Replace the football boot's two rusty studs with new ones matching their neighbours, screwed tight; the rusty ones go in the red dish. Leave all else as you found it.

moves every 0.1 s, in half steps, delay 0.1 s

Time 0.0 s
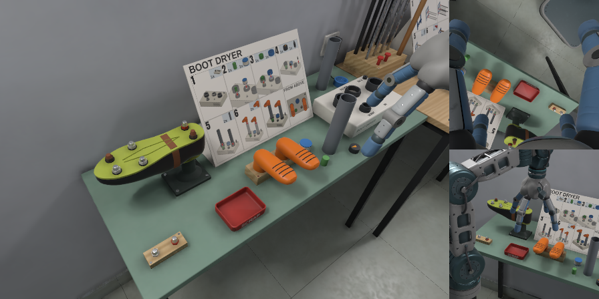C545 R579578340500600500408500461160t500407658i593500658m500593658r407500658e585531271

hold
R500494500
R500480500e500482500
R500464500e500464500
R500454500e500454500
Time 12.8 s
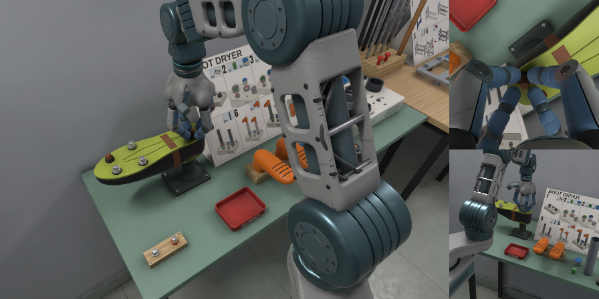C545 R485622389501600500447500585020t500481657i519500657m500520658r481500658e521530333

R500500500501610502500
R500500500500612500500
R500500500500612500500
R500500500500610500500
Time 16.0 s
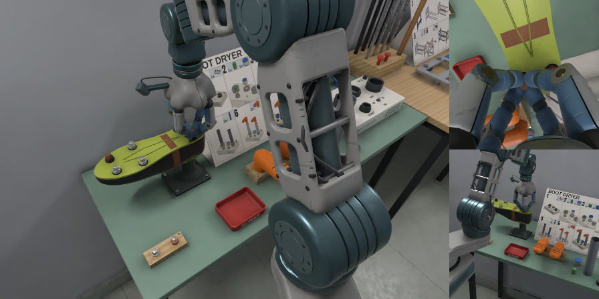C545 R485622389500600500527500596007t500487656i513500657m500513657r487500657e519529332

R500500500500386500500
R500500500500386500500e515508506
R498500501500386500500
R500500500500386500500
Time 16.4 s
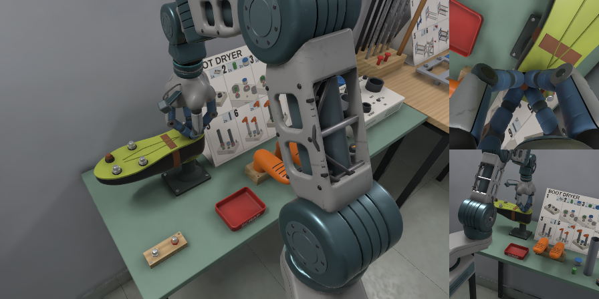C545 R485622389500600500446500584007t500487656i513500657m500513657r487500657e522530333

R498500501500386500500
R498500501500386500500
R498500501500386500500
R498500501500386500500
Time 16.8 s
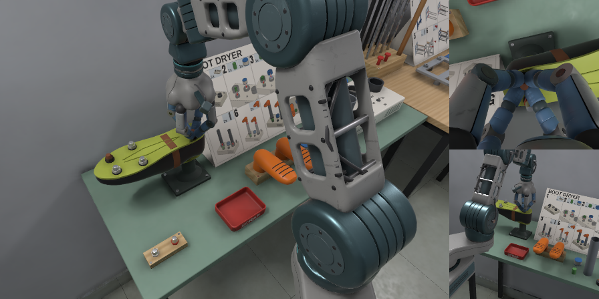C545 R485622389500600500401500517007t500487656i513500657m500513657r487500657e523531333

R498500501500386500500
R500500500500386500500
R500500500500384500500
R500500500500384500500
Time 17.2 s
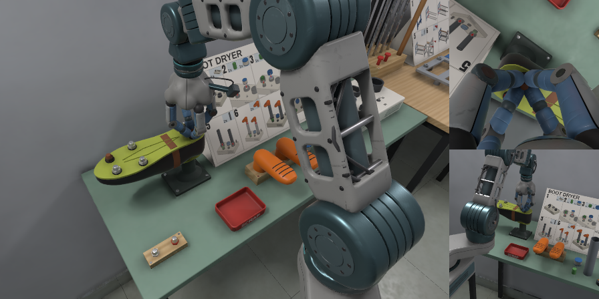C545 R485622389500600500428500430007t500487656i513500657m500513657r487500657e524532334

R500500500500386500500
R500500500500386500500
R499500498500394500500e508508501
R499500498500432500500
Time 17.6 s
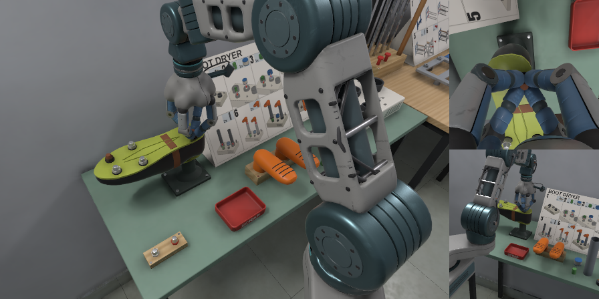C545 R485622389500600500493500400007t500487656i513500657m500513657r487500657e525534334

hold
hold
R500500500
hold
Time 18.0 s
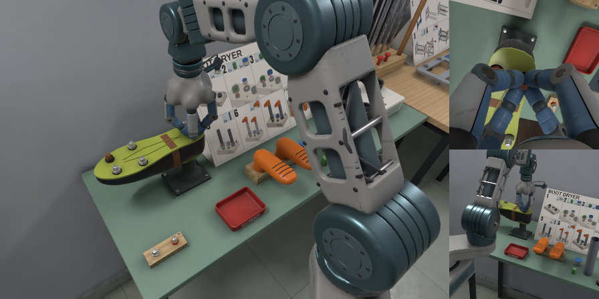C545 R485622389500600500513500401007t500487656i513500657m500513657r487500657e526534334

Rt500504498i493500496m500493496r507500496
R500500500501504502500t500499500i501500500m500499500r501500500
R500500500501512502500t500498500i502500500m500502500r498500500
R500500500500520500500t500496500i504500500m500504500r496500500
R500500500500542500500
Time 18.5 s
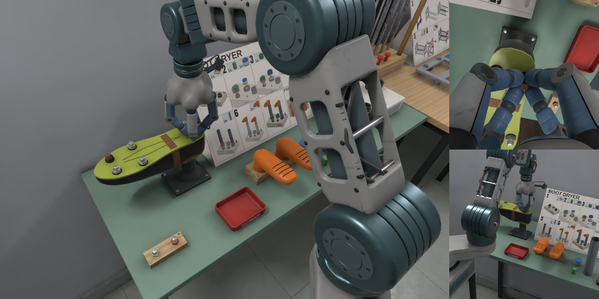C545 R485622389500600500505500400012t500485657i516500657m500516657r485500657e526534334

R500500500500578500500
R500500500500604500500t500498500i502500500m500502500r498500500
R500500500500614500500
R500500500500614500500t500498501r498500501
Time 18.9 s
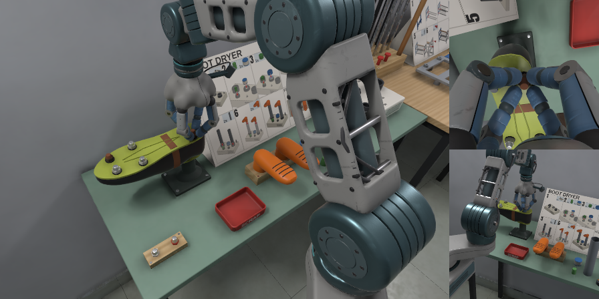C545 R485622389500600500450500413017t500482657i518500657m500518657r482500657e525532334

R500500500500614500500
R500500500499614498500i501500501
R500500500499614498500e496500501
R500500500500614500500
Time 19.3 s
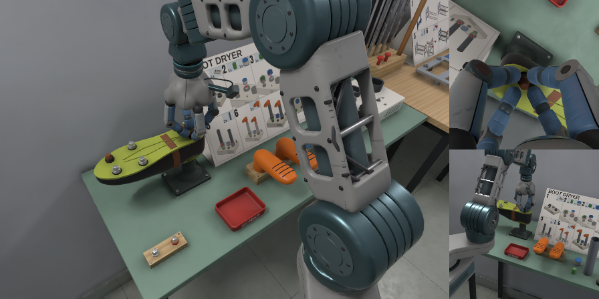C545 R485622389500600500402500479019t500480658i519500657m500519657r481500658e523531333

R500500500500614500500
R499500498500614500500
R498500501500614500500
R500498500501614502500
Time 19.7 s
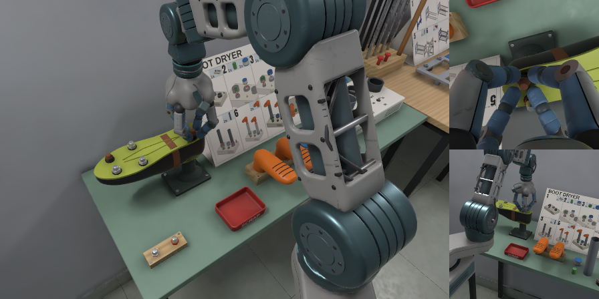C545 R485622389500600500425500567019t500480658i520500658m500519657r481500658e522530333

R500500500500614500500
R500500500500614500500
R500500500500614500500
R502500499500614500500
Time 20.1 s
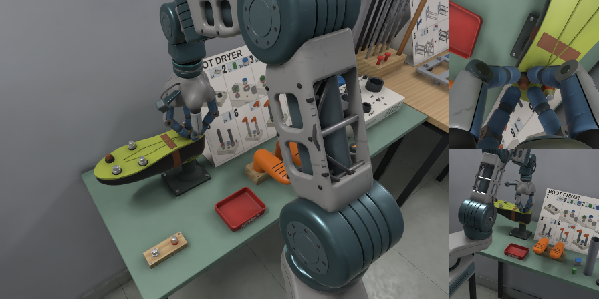C545 R485622389500600500489500599019t500480658i520500658m500519657r481500658e520529332

R500500500500614500500e496498498
R500500500500614500500
R501500502500614500500
R500500500500614500500
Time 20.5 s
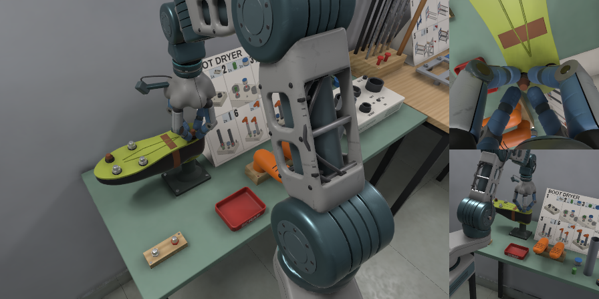C545 R485622389500600500566500575019t500480658i520500658m500519657r481500658e518529331

R499498498500614500500
R500498500500614500500
R500500500502614499500
R500502500502614499500
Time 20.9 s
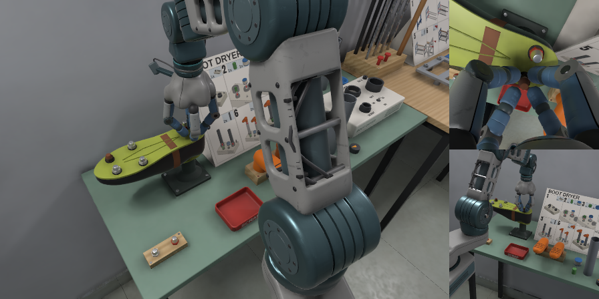C545 R485622389500600500600500490019t500480658i520500658m500519657r481500658e515528330

R500500500500614500500
R500498500500588500500e496500498
R500500500500544500500
hold
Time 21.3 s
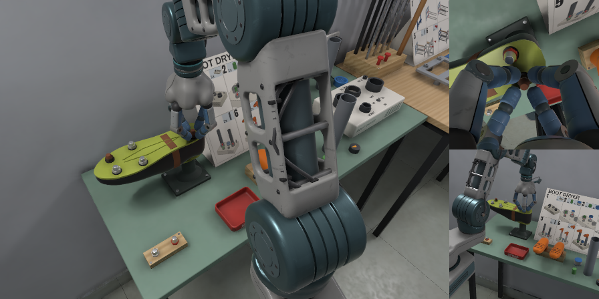C545 R485622389500600500577500436019t500480658i520500658m500519657r481500658e514528329

hold
hold
R499500498500496500500t500505500i494500500m500496501r505500500
R499498498500492500500
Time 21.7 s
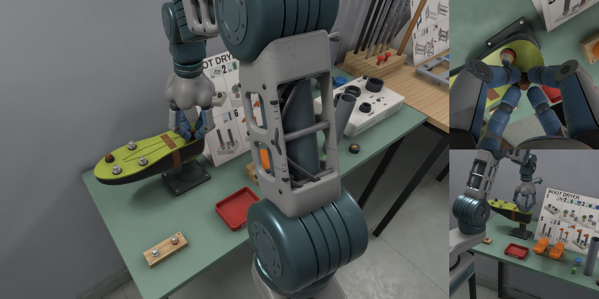C545 R485622389500600500576500436018t500482658i519500658m500518657r481500658e514528329

R500498500500484500500t500506500i494500500m500495500r506500500
R500500500500472500500t500506500m500494500r506500500
R500500500500440500500t500501499i499500499m500498499r506500499
R500502500500406500500t500504497i493500496m500493496r506500496
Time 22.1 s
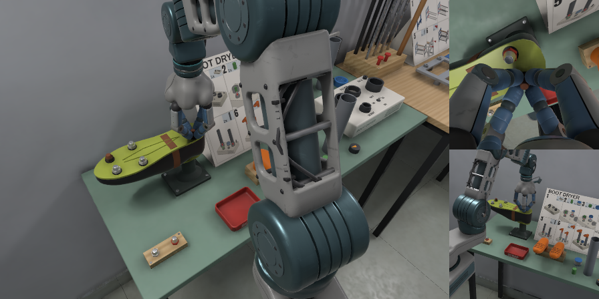C545 R485622389500600500586500449010t500486659i515500659m500515659r486500658e514528330

R501502502500390500500t500507495i486500493m500488493r511500493
R501500502500386500500t500510495i482500491m500483491r515500491
R500500500500386500500
R500500500500386500500m500485492
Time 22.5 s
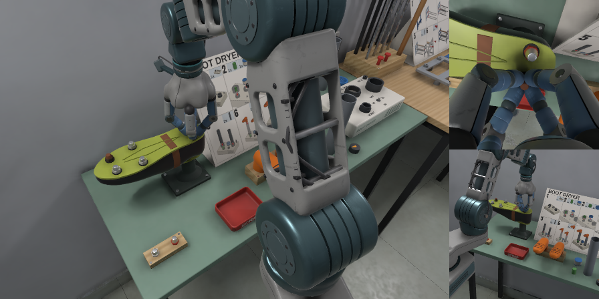C545 R485622389500600500593500536007t500487657i513500658m500514657r487500657e516528330

R500500500500386500500
R500500500500386500500i484500491
R500500500498386501500e516506508
R500500500498386501500
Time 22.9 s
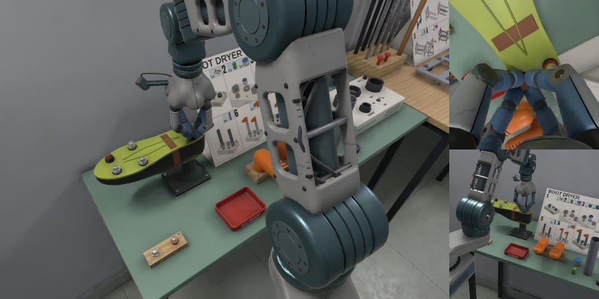C545 R485622389500600500537500593007t500487657i513500658m500514657r487500657e519529331

R498500501500386500500
R498500501500386500500
R498500501500386500500
R498500501500386500500
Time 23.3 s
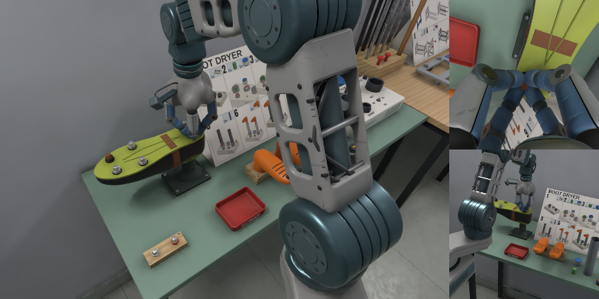C545 R485622389500600500465500594007t500487657i513500658m500514657r487500657e521530332

R500500500500386500500
R498500501500386500500
R498500501500386500500
R500500500500386500500
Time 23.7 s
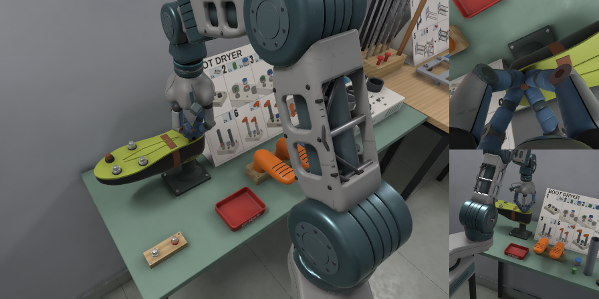C545 R485622389500600500407500537007t500487657i513500658m500514657r487500657e523531333

R500500500500386500500e511510504
R499500498500386500500
R499500498500386500500
R499500498500386500500
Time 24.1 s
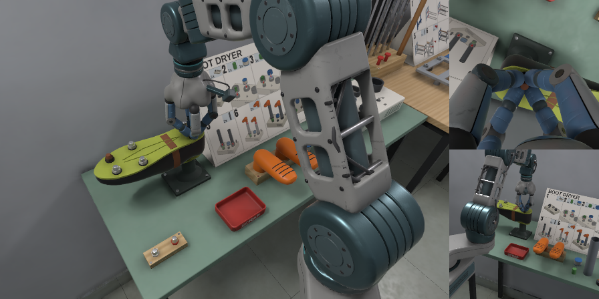C545 R485622389500600500415500447007t500487657i513500658m500514657r487500657e524532334

R499500498500384500500
R499500498500384500500
R500500500500386500500
R500502500500394500500
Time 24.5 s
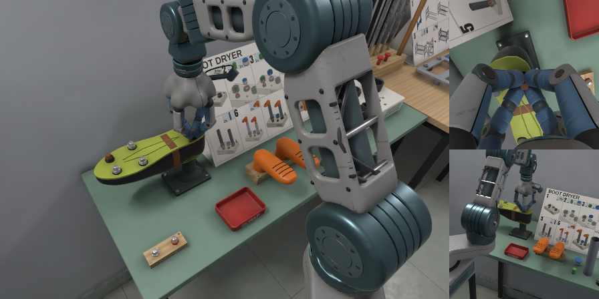C545 R485622389500600500473500404007t500487657i513500658m500514657r487500657e525533334

R500502500500432500500
hold
hold
hold
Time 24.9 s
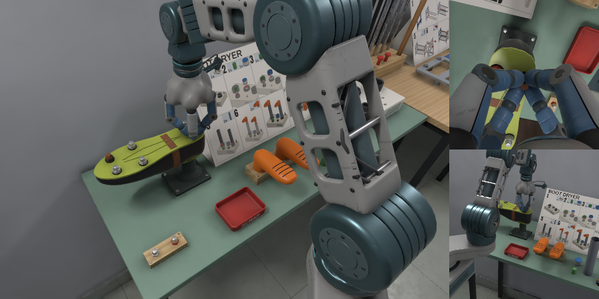C545 R485622389500600500513500401007t500487657i513500658m500514657r487500657e525534334

R500500500501504502500t500504498i492500496m500492496r508500496
R500500500500508500500t500501500i501500500m500501500r501500500
R500500500500516500500t500498500i502500500m500502500r498500500
R500502500500528500500t500496500i504500500m500504500r496500500
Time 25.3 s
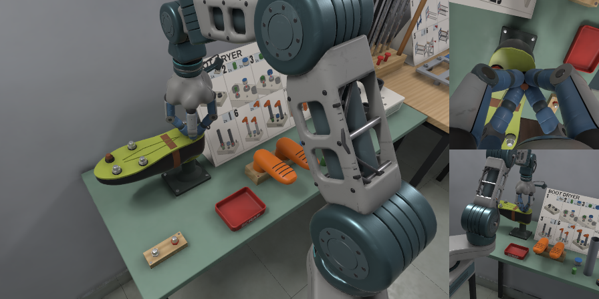C545 R485622389500600500508500400010t500486657i515500658m500515658r486500658e525534334

R502502499500562500500t500495500i504500500m500504500r495500500
R500500500500594500500r496500500
R500500500500610500500t500498500i502500500m500502500e500498500
R500500500500614500500
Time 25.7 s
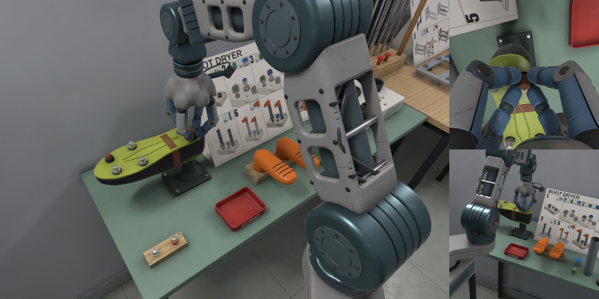C545 R484622389500600500450500413019t500481657i519500658m500519658r481500658e525533334

R501500502500614500500t500499500r499500500
R498500501500614500500
R499500498500614500500
R502498499500614500500
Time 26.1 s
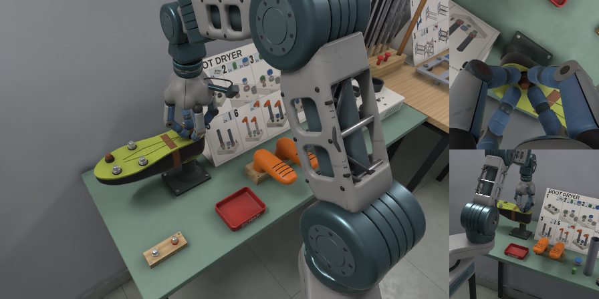C545 R485622389500600500402500479020t500481657i519500658m500519658r481500658e524532333

R500500500500614500500
R498500501500614500500
R500500500500614500500
R502500499500614500500e497498500
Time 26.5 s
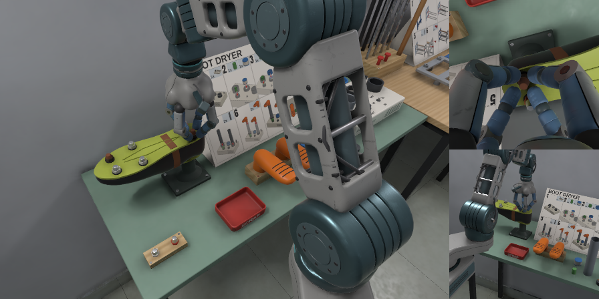C545 R485622389500600500425500566020t500481657i519500658m500519658r481500658e522530332

R500500500500614500500
R500500500498614501500
R500500500498614501500
R500500500500614500500
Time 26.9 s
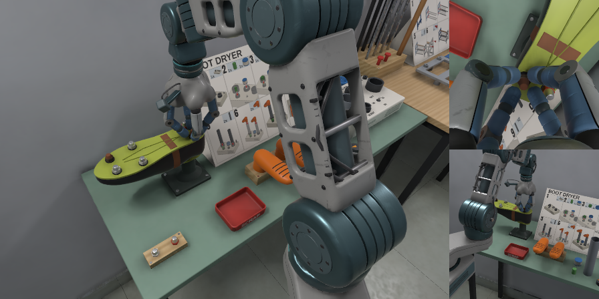C545 R485622389500600500489500599020t500481657i519500658m500519658r481500658e520530332

R500498500500614500500
R500500500500614500500
R500500500500614500500
R500500500500614500500
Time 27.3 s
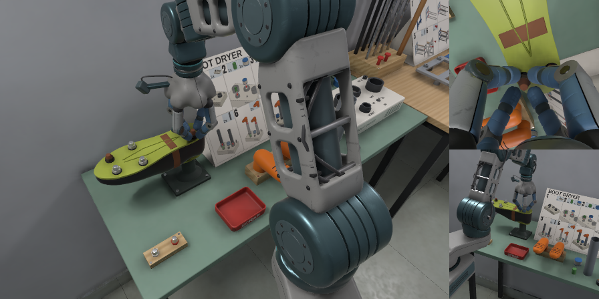C545 R485622389500600500574500568020t500481657i519500658m500519658r481500658e518529331

R500498500500614500500e495498496
R500500500500614500500
R500500500500614500500
R499500498500614500500
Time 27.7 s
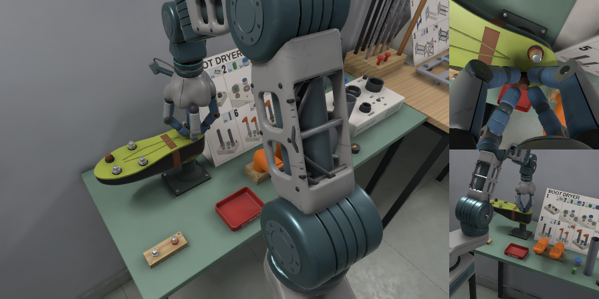C545 R485622389500600500600500501020t500481657i519500658m500519658r481500658e516528330

R499500498502614499500
R500500500502606499500
R500500500500566500500
R500500500500524500500
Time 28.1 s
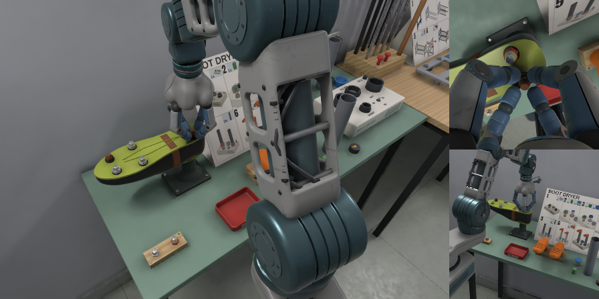C545 R484622389500600500577500436020t500481657i519500658m500519658r481500658e513528329

R503500500500504500500
hold
hold
R500498500500496500500t500505500i494500500m500495500r505500500
R500498500500492500500
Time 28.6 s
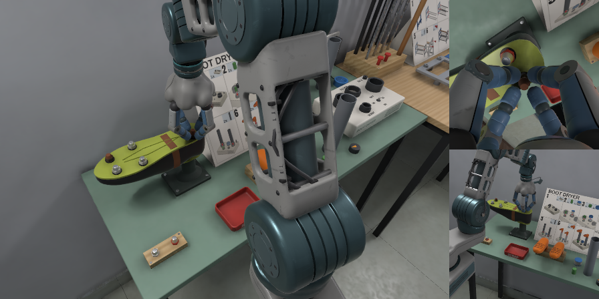C545 R485622389500600500576500435020t500481657i519500658m500519658r481500658e513528329

R500500500500486500500t500505500i494500499m500495500r506500500
R500500500499472498500t500505500i494500499m500494500r506500500
R500500500499438498500t500501500i497500499m500498499r502500499
R500500500500406500500t500504498i492500496m500493496r507500496
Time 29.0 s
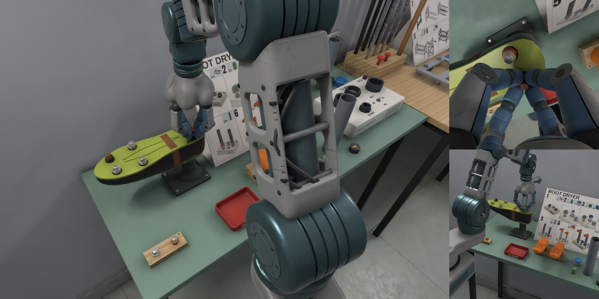C545 R485622389500600500586500449010t500486658i514500659m500515659r486500659e514528329

R500502500500390500500t500507495i486500492m500487492r512500492e519502508
R500502500500386500500t500510494i483500490m500484491r516500491
R500500500498386501500t500509495i484500491r515500492
R500500500498386501500m500486492
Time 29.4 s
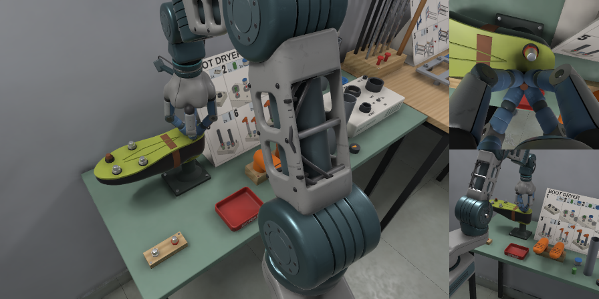C545 R485622389500600500593500535007t500487657i513500657m500513657r487500657e517528331

R500500500500386500500
R500500500500386500500
R500500500500386500500
R500500500498386501500
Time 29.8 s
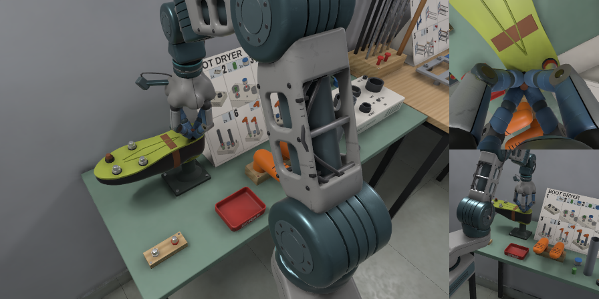C545 R485622389500600500546500589007t500487657i513500657m500513657r487500657e519529331

R500500500498386501500
R500500500500386500500
R500500500500386500500
R500500500500386500500
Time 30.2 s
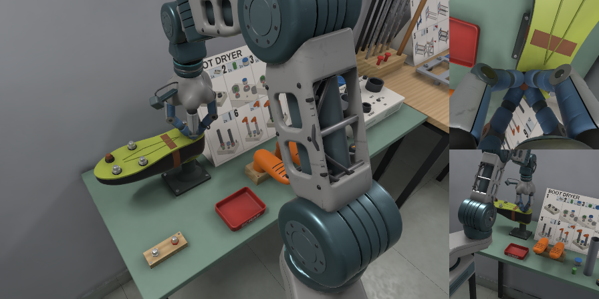C545 R485622389500600500465500594007t500487657i513500657m500513657r487500657e521530332

R500500500500386500500e514508505
R500500500500386500500
R500500500500386500500
R500500500500386500500
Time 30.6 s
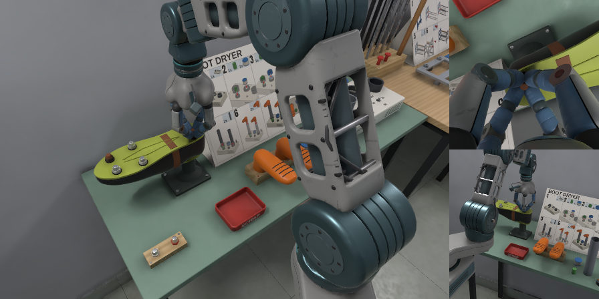C545 R485622389500600500407500537007t500487657i513500657m500513657r487500657e523531333

R500500500500386500500
R500500500500386500500
R500500500502386499500
R500500500500386500500
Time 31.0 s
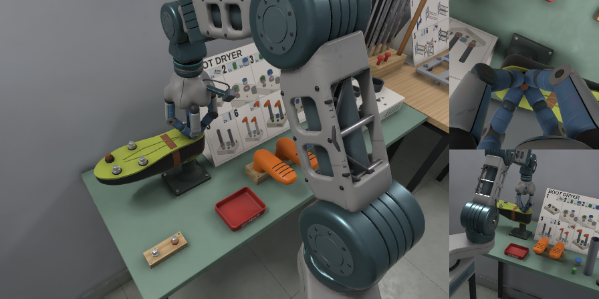C545 R485622389500600500410500456007t500487657i513500657m500513657r487500657e524532333

R500500500500386500500
R500500500500386500500
R500500500500386500500
R500500500500394500500
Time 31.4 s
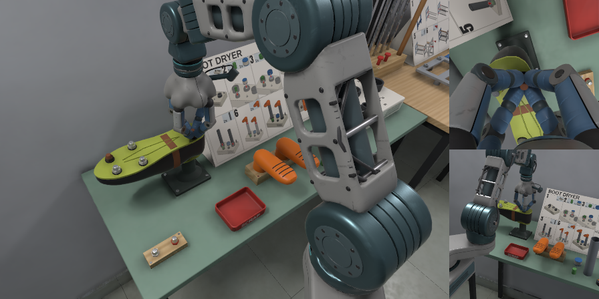C545 R485622389500600500473500404007t500487657i513500657m500513657r487500657e525533334

R500500500501432502500
R500500500501474502500
hold
hold
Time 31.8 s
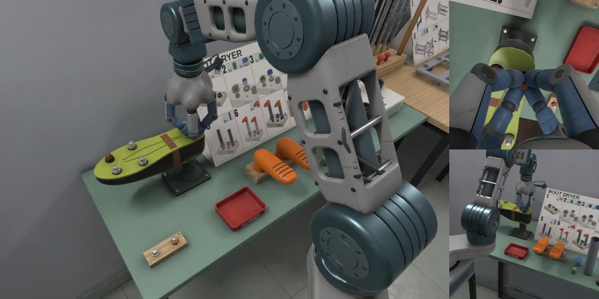C545 R485622389500600500513500401007t500487657i513500657m500513657r487500657e526533334

R500500500500504500500t500506497i488500494m500490495r511500494
R500500500500508500500t500502499i496500498m500496498r504500498
R500500500500514500500t500499500i501500500m500501500r499500500e504506502
R500500500500528500500t500497500i503500500m500503500r497500500
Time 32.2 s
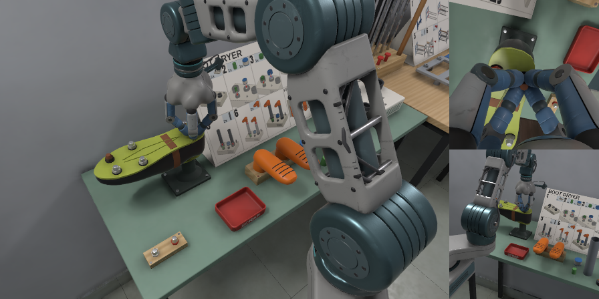C545 R485622389500600500508500400009t500486657i514500658m500514657r486500657e526533334

R500500500500560500500t500496500i504500500m500504500r496500500
R500500500500594500500
R499500498500610500500i504500500
R500500500500614500500t500499500m500502500r498500500
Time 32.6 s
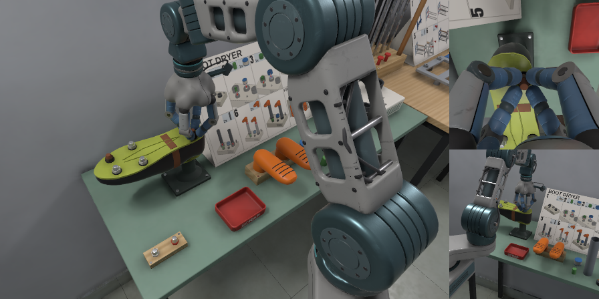C545 R485622389500600500459500409016t500482657i518500658m500518657r482500657e525533334

R500500500500614500500t500499500
R498500501500614500500
R500500500500614500500
R500500500500614500500
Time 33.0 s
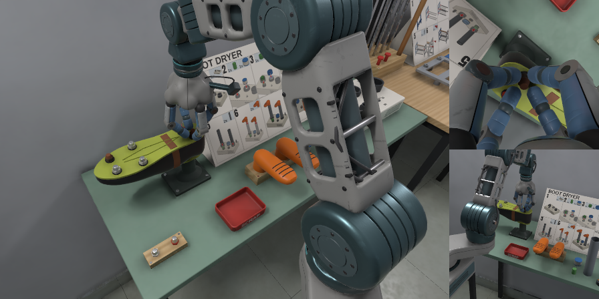C545 R485622389500600501402500479019t500481657i520500658m500519657r481500657e524531333

R500500500500614500500
R500498500500614500500e497500500
R500500500498614501500
R500500500498614501500
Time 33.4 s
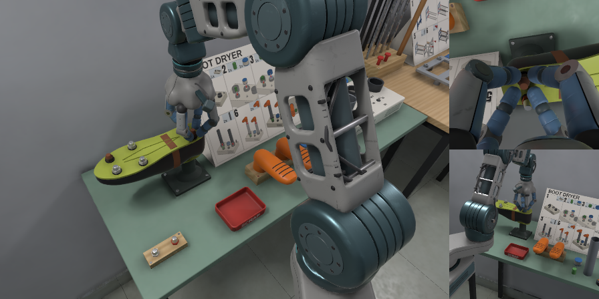C545 R485622389500600500413500549019t500481657i520500658m500519657r481500657e523531333

R500500500500614500500
R500500500500614500500
R500500500500614500500
R500500500500614500500
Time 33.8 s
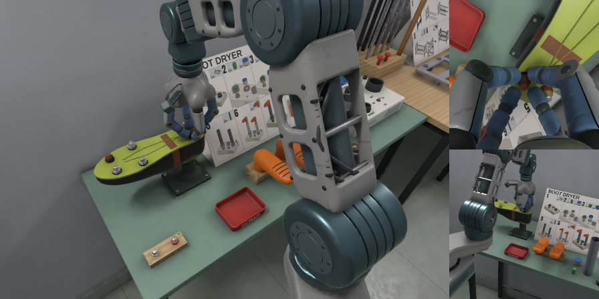C545 R485622389500600500478500598019t500481657i520500658m500519657r481500657e520530332

R500500500500614500500
R500500500500614500500
R502500499500614500500
R500500500500614500500e495496496
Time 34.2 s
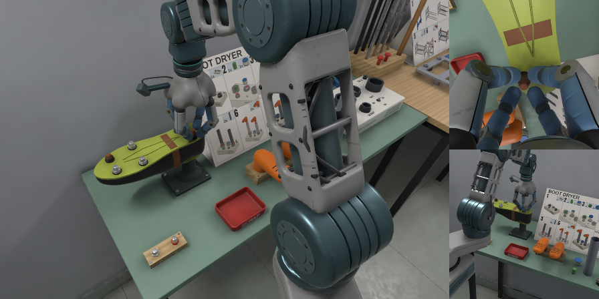C545 R485622389500600500558500581019t500481657i520500658m500519657r481500657e518529331

R500498500500614500500
R500500500500614500500
R499500498500614500500
R499500498500614500500
